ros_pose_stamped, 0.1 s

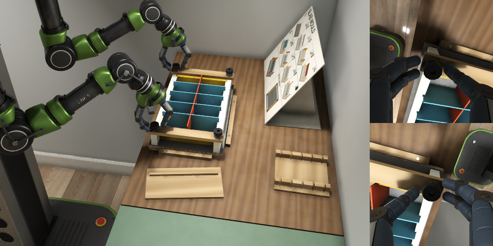R 457 38 960, 4 2 -100, -94 -33 -5, 35, tips 0 -27 146, 12 25 147, -12 24 147. L 456 391 960, 5 1 -100, 98 20 5, 36, tips 0 28 146, 12 -24 146, -12 -25 146. Base. Camera 731 -963 1833, -13 75 -64, 99 17 0
right_pose: {position: {x: 0.4566, y: 0.0381, z: 0.9596}, orientation: {x: -0.815, y: 0.579, z: -0.012, w: 0.021}}
right_gripper: {position: 0.0348}
right_thumb: {thumb_x: 0.0000, thumb_y: -0.0273, thumb_z: 0.1458}
right_index: {index_x: 0.0115, index_y: 0.0247, index_z: 0.1470}
right_middle: {middle_x: -0.0115, middle_y: 0.0244, middle_z: 0.1468}
left_pose: {position: {x: 0.4564, y: 0.3913, z: 0.9596}, orientation: {x: 0.633, y: 0.774, z: 0.019, w: 0.014}}
left_gripper: {position: 0.0358}
left_thumb: {thumb_x: 0.0000, thumb_y: 0.0284, thumb_z: 0.1459}
left_index: {index_x: 0.0115, index_y: -0.0243, index_z: 0.1463}
left_middle: {middle_x: -0.0115, middle_y: -0.0248, middle_z: 0.1464}
base: {forward: 0.0000, left: 0.0000, turn_left: 0.000}

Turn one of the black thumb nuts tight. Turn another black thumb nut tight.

right_pose: {position: {x: 0.4565, y: 0.0380, z: 0.9597}, orientation: {x: -0.815, y: 0.579, z: -0.013, w: 0.022}}
right_gripper: {position: 0.0336}
right_thumb: {thumb_x: 0.0000, thumb_y: -0.0263, thumb_z: 0.1456}
right_index: {index_x: 0.0115, index_y: 0.0248, index_z: 0.1469}
right_middle: {middle_x: -0.0115, middle_y: 0.0245, middle_z: 0.1468}
left_pose: {position: {x: 0.4582, y: 0.3892, z: 0.9599}, orientation: {x: 0.634, y: 0.773, z: 0.019, w: 0.015}}
left_gripper: {position: 0.0346}
left_thumb: {thumb_x: 0.0000, thumb_y: 0.0263, thumb_z: 0.1454}
left_index: {index_x: 0.0115, index_y: -0.0244, index_z: 0.1462}
left_middle: {middle_x: -0.0115, middle_y: -0.0242, middle_z: 0.1463}
base: {forward: 0.0000, left: 0.0001, turn_left: 0.000}
